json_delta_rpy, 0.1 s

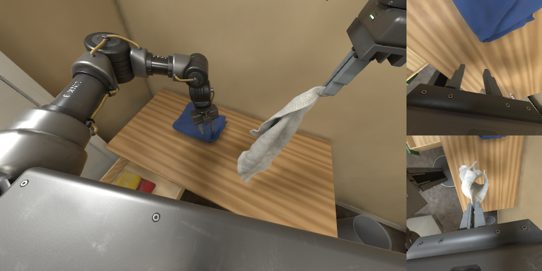R 400 -189 1361, 0 0 -100, 98 -18 0, 5. L 501 77 1008, -8 -16 -98, 51 -86 10, 42. Base. Head 12 56. Camera 120 15 1532, 55 12 -83, 21 -98 0

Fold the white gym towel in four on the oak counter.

{"right": {"grip": 0.00}, "left": {"position": {"x": -0.3, "y": -3.0, "z": 9.9}, "rotation": {"roll": -0.7, "pitch": 3.1, "yaw": 3.0}}}
